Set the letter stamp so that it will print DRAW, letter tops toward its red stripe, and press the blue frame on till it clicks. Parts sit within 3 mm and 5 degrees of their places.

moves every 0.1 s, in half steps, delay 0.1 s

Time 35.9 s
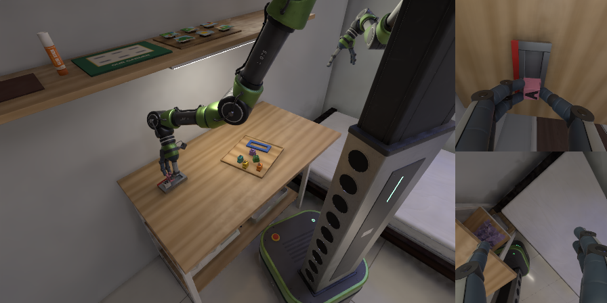C540 R662625588500600504599499515126t500425646i512574647m488574647e660568504 L431671420481597485569503428020t500520645i512482647m488483647e506587411

L499514498
L501514497
L501514497
L501514497i500505498
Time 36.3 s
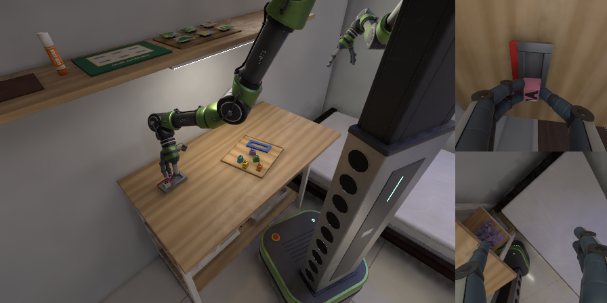C540 R662625588500600504599499515126t500425646i512574647m488574647e660568504 L431673420480597486569503428020t500520645i512482647m488483647e505587411

L502514499
L500514500
L499514498
L498512497
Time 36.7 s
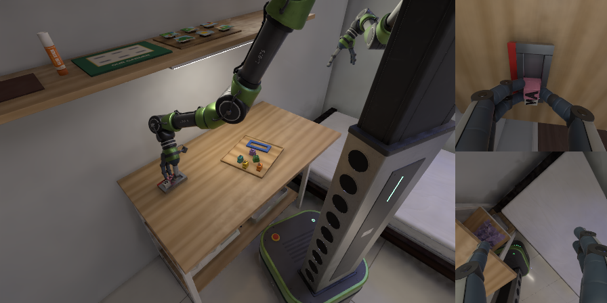C540 R662625588500600504599499515126t500425646i512574647m488574647e660568504 L431676420480597486569503428020t500520645i512483646m488483647e504586412

L498512497
hold
L498504497
hold
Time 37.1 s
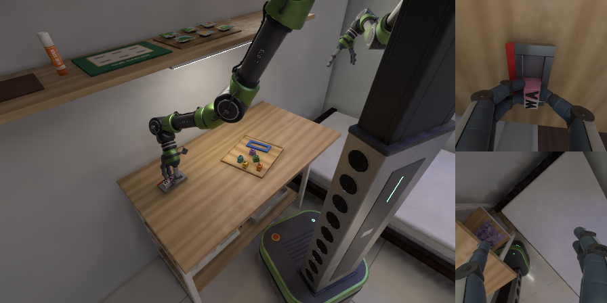C540 R662625588500600504599499515126t500425646i512574647m488574647e660568504 L431677420480597486569503428020t500520645i512483646m488483647e503586412

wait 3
Lt500497499i500502499m500502499
Lt500500501i500501500m500501500
Lt500502500i500499500m500498500
Lt500503500i500497500m500497500
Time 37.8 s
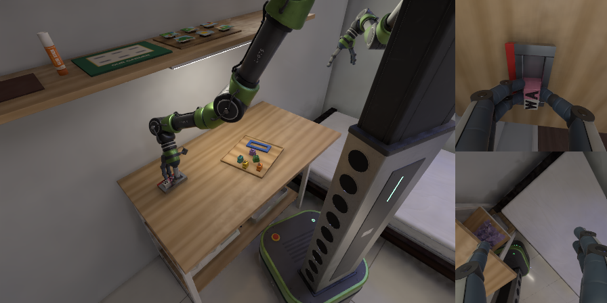C540 R662625588500600504599499515126t500425646i512574647m488574647e660568504 L431677420480597486569503428021t500520646i512482646m488483647e503586412

Lt500504499i500496500m500496500
hold
Lt500501500m500496500
L502498499i500498500
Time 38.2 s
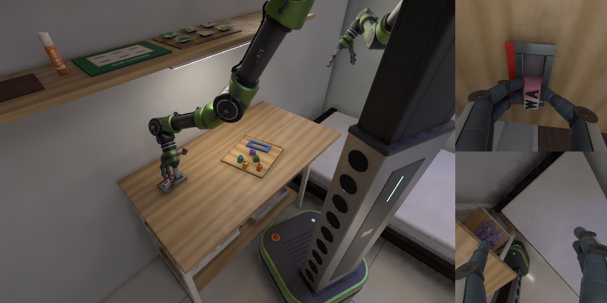C540 R662625588500600504599499515126t500425646i512574647m488574647e660568504 L431678420480597486569503428029t500525645i512479646m488479647e502585412

L502494499m500498500
L502484499
L503472498
L509458500500502500500
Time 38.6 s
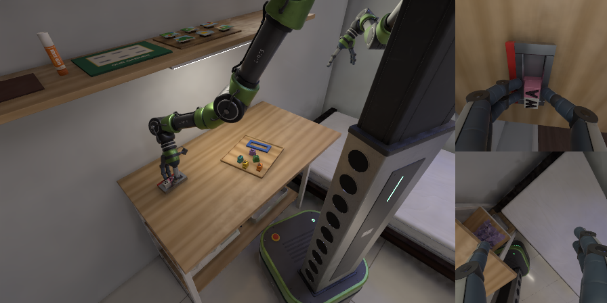C540 R662625588500600504599499515126t500425646i512574647m488574647e660568504 L431677420480597486569503428030t500524646i512477646m488477647e503586412

L525450504502510499500
L553450512503524501500
L590458521507542505500
L631472529509560511500
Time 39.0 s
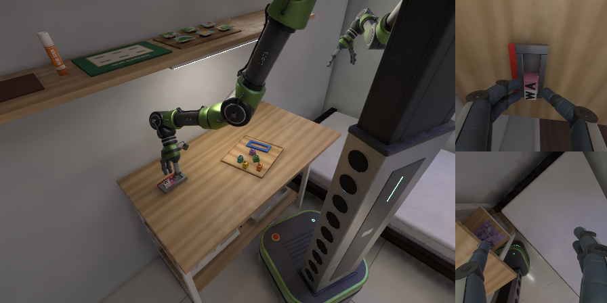C540 R662625588500600504599499515126t500425646i512574647m488574647e660568504 L434670421480597487565504424030t500524646i512477646m488477647e510589410

L666484537511576515500
L690490544505586513500
L702494549499592503500
L706496551490594490500
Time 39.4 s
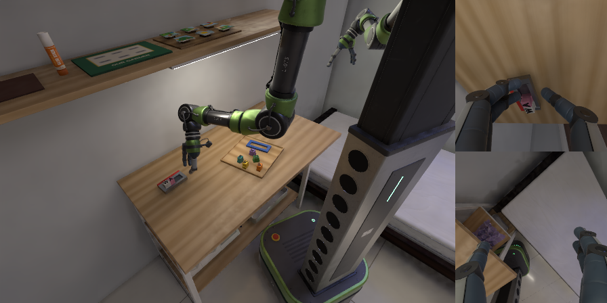C540 R662625588500600504599499515126t500425646i512574647m488574647e660568504 L456667427472596500534511407030t500524646i512477646m488477647e539596399

L703500551480594472500
L696502550474594457500
L678506547473586449500
L654512541476576449500
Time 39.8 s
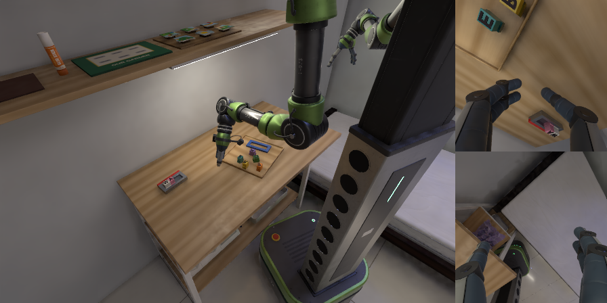C540 R663625588500600504599499515126t500425646i512574647m488574647e660568505 L492666437486599503479500402030t500524646i512477646m488477647e552594383

L621516531483558457500
L585516521489540469500
L552512510495524480500
L525508504
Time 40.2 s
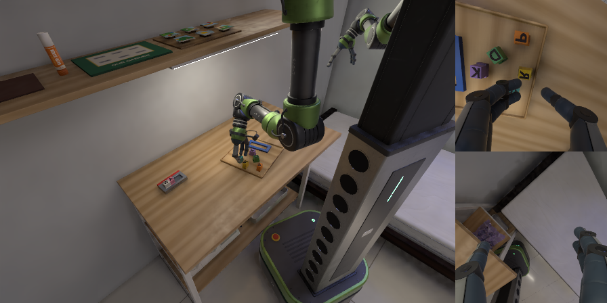C540 R662625589500600504599499515126t500425646i512574647m488574647e660568504 L511669442507600494451498413030t500524646i512477646m488477647e548594382

hold
hold
hold
hold
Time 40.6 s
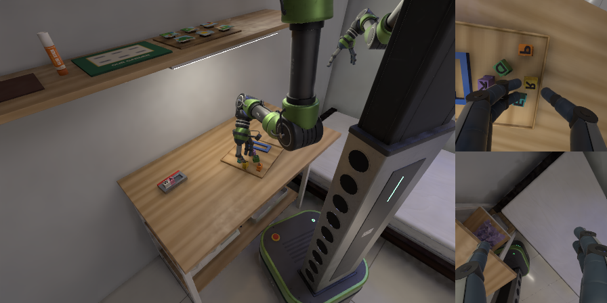C540 R663625588500600504599499515126t500425646i512574647m488574647e660568504 L513669442510599493447500415030t500524646i512477646m488477647e548594383

L501506497
L501512497
L501522497
L501528497
L499534498
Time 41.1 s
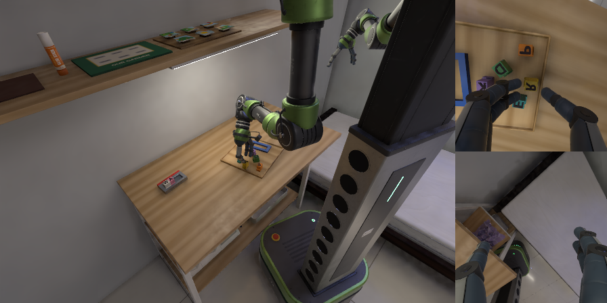C540 R663625588500600504599499515126t500425646i512574647m488574647e660568504 L513671442510599493447500415030t500524646i512477646m488477647e548594383

L499536498
L499532498
L499524498
L501514497
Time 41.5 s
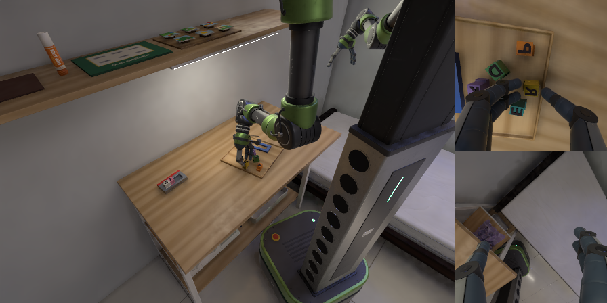C540 R663625588500600504599499515126t500425646i512574647m488574647e660568504 L513677442510599493447500415030t500524646i512477646m488477647e547595385

hold
hold
L499502498
hold
hold
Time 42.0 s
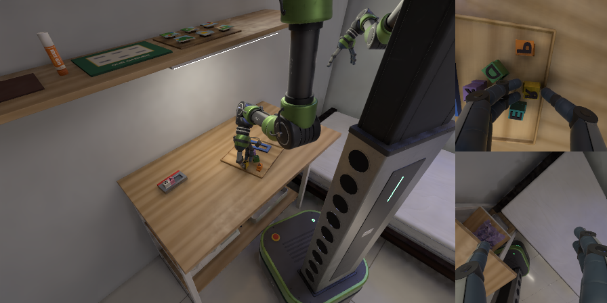C540 R663625588500600504599499515126t500425646i512574647m488574647e660568504 L514678442510599493447500415030t500524646i512477646m488477647e547595385

Lt500496500i500504500m500505500
Lt500495500i500505500
Lt500495500m500506500
Lt500495500i500505500m500506500
L499498498t500499500i500505500m500501500
